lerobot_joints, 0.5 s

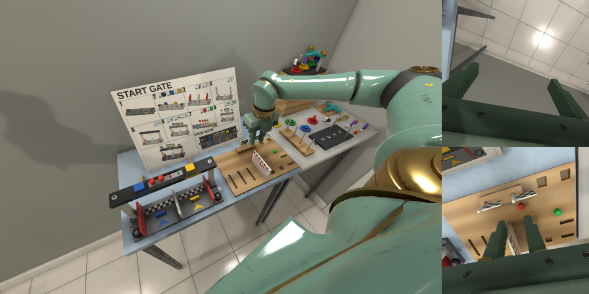R joints 92 77 -95 111 -124 94 19, 426 -407 92, -1 0 -100, -23 -97 0, 28. L joints 141 58 -128 105 -102 100 -172, 474 338 249, 0 0 -100, 0 100 0, 110. Torso joints 278. Base. Camera 155 -46 531, 54 -39 -74, -58 -81 0
{"right_j1.pos": 91.7, "right_j2.pos": 77.4, "right_j3.pos": -94.7, "right_j4.pos": 110.5, "right_j5.pos": -124.3, "right_j6.pos": 94.4, "right_j7.pos": 18.8, "right_grip.pos": 25, "left_j1.pos": 140.8, "left_j2.pos": 58.4, "left_j3.pos": -128.1, "left_j4.pos": 105.0, "left_j5.pos": -101.9, "left_j6.pos": 100.2, "left_j7.pos": -172.3, "left_grip.pos": 100, "t1.pos": 277.6, "forward.pos": 0.0, "left.pos": 0.0, "turn_left.pos": 0.0}

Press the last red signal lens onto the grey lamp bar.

{"right_j1.pos": 86.3, "right_j2.pos": 76.7, "right_j3.pos": -96.1, "right_j4.pos": 106.6, "right_j5.pos": -124.1, "right_j6.pos": 86.0, "right_j7.pos": 16.3, "right_grip.pos": 25, "left_j1.pos": 140.8, "left_j2.pos": 58.4, "left_j3.pos": -128.1, "left_j4.pos": 105.1, "left_j5.pos": -101.9, "left_j6.pos": 100.2, "left_j7.pos": -172.3, "left_grip.pos": 100, "t1.pos": 277.6, "forward.pos": 0.0, "left.pos": 0.0, "turn_left.pos": 0.0}
